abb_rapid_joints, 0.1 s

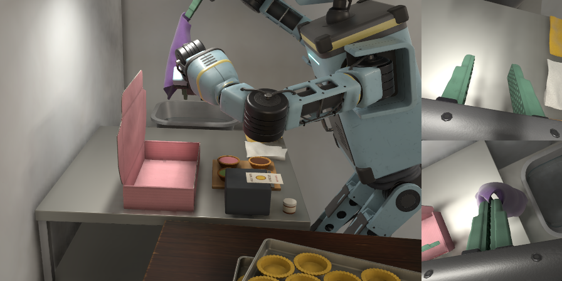R joints 144 32 -81 92 86 -104 71, 547 -177 422, 52 -13 -85, -23 -97 0, 2. L joints 100 34 -66 97 104 -69 -34, 518 35 200, -1 -70 -71, -100 2 -1, 41. Torso joints 432. Base. Camera 460 1451 580, 0 -94 -35, -100 -1 3
T_ROB_R: MoveAbsJ [143.9,31.6,-81.3,92.4,85.6,-104.5,71.3], vmax, fine, tool0;
T_ROB_R: g_MoveTo 1.7;
T_ROB_L: MoveAbsJ [100.5,34.4,-66.1,96.6,104.4,-69.0,-33.8], vmax, fine, tool0;
T_ROB_L: g_MoveTo 40.7;
Set_torso [432.5];
Set_base [0.0,0.0,0.0];

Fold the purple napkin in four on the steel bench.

T_ROB_R: MoveAbsJ [145.4,30.9,-83.9,91.7,86.5,-103.9,73.6], vmax, fine, tool0;
T_ROB_R: g_MoveTo 0.0;
T_ROB_L: MoveAbsJ [100.4,34.4,-66.2,96.5,104.4,-68.9,-33.8], vmax, fine, tool0;
